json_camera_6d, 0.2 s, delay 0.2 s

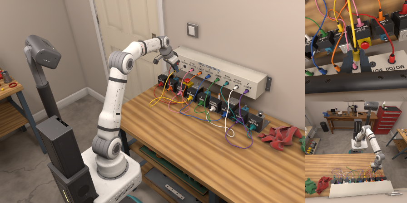R 143 -195 1748, 41 60 69, -53 -46 71, 14. Base. Camera 1110, -9 -80 -59
{"arm": {"position": [0.143, -0.195, 1.748], "rotation": [-0.742, 0.657, -0.132, -0.531, -0.456, 0.714], "gripper": 0.014}, "base": [0.000, 0.000, 0.000]}

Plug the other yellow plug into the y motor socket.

{"arm": {"position": [0.158, -0.204, 1.803], "rotation": [-0.628, 0.738, -0.246, -0.687, -0.377, 0.622], "gripper": 0.000}, "base": [0.000, 0.000, 0.000]}
